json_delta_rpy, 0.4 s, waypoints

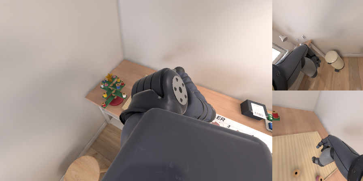R 85 -701 131, 18 13 -98, 56 -83 -1, 22, tips 15 21 124, 16 73 126, 6 44 74, -10 40 66, -21 39 59. L 337 410 118, 23 12 -97, -88 -41 -26, 0, tips 21 -44 80, 18 -48 125, 6 -43 74, -10 -40 66, -22 -39 60. Base. Head -71 52. Camera 74 -71 786, 20 -58 -79, -95 -32 0

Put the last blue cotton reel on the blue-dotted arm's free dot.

{"right": {"position": {"x": -53.0, "y": -51.6, "z": -66.4}, "rotation": {"roll": -0.5, "pitch": 0.0, "yaw": 8.4}, "thumb": {"thumb_x": -0.1, "thumb_y": 0.1, "thumb_z": 0.0}, "index": {"index_x": 0.0, "index_y": 0.1, "index_z": 0.0}, "middle": {"middle_x": 0.1, "middle_y": 0.2, "middle_z": -0.2}, "ring": {"ring_x": -0.1, "ring_y": 0.3, "ring_z": -0.9}, "little": {"little_x": 0.7, "little_y": 0.1, "little_z": -0.7}}, "left": {"position": {"x": 0.1, "y": 0.1, "z": 0.0}, "thumb": {"thumb_x": 0.8, "thumb_y": -0.6, "thumb_z": 0.4}, "index": {"index_x": -0.8, "index_y": -0.1, "index_z": 0.5}, "middle": {"middle_x": -0.3, "middle_y": 0.3, "middle_z": 0.7}, "ring": {"ring_x": 0.0, "ring_y": 0.0, "ring_z": -0.1}, "little": {"little_x": 0.0, "little_y": 0.0, "little_z": -0.1}}}
